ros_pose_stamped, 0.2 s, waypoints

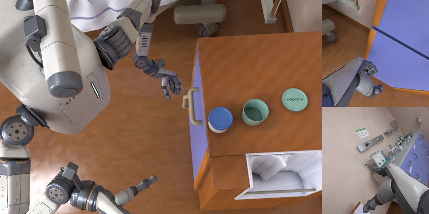R 481 -72 1122, 50 85 -18, 86 -46 22, 96, tips 15 -12 123, 21 106 124, 4 106 125, -13 107 122, -28 104 102. L 152 343 539, 67 -37 -64, -11 -91 40, 38, tips 15 -21 124, 21 -73 125, 4 -74 125, -12 -74 122, -28 -76 109. Camera 556 -119 1882, -28 26 -92, 74 67 -3
right_pose: {position: {x: 0.4807, y: -0.0724, z: 1.1215}, orientation: {x: -0.620, y: -0.452, z: -0.589, w: 0.252}}
right_gripper: {position: 0.0960}
right_thumb: {thumb_x: 0.0149, thumb_y: -0.0120, thumb_z: 0.1231}
right_index: {index_x: 0.0211, index_y: 0.1056, index_z: 0.1242}
right_middle: {middle_x: 0.0039, middle_y: 0.1063, middle_z: 0.1253}
right_ring: {ring_x: -0.0126, ring_y: 0.1067, ring_z: 0.1216}
right_little: {little_x: -0.0282, little_y: 0.1043, little_z: 0.1022}
left_pose: {position: {x: 0.1519, y: 0.3426, z: 0.5386}, orientation: {x: 0.906, y: 0.024, z: 0.364, w: 0.213}}
left_gripper: {position: 0.0378}
left_thumb: {thumb_x: 0.0149, thumb_y: -0.0205, thumb_z: 0.1240}
left_index: {index_x: 0.0207, index_y: -0.0729, index_z: 0.1251}
left_middle: {middle_x: 0.0044, middle_y: -0.0737, middle_z: 0.1249}
left_ring: {ring_x: -0.0123, ring_y: -0.0741, ring_z: 0.1215}
left_little: {little_x: -0.0279, little_y: -0.0761, little_z: 0.1090}

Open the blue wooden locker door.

right_pose: {position: {x: 0.4806, y: -0.0725, z: 1.1214}, orientation: {x: -0.620, y: -0.452, z: -0.589, w: 0.252}}
left_pose: {position: {x: 0.1411, y: 0.3535, z: 0.5210}, orientation: {x: 0.912, y: 0.086, z: 0.369, w: 0.155}}
left_thumb: {thumb_x: 0.0152, thumb_y: -0.0209, thumb_z: 0.1237}
left_index: {index_x: 0.0207, index_y: -0.0730, index_z: 0.1250}
left_middle: {middle_x: 0.0044, middle_y: -0.0734, middle_z: 0.1248}
left_ring: {ring_x: -0.0130, ring_y: -0.0743, ring_z: 0.1215}
left_little: {little_x: -0.0278, little_y: -0.0760, little_z: 0.1090}
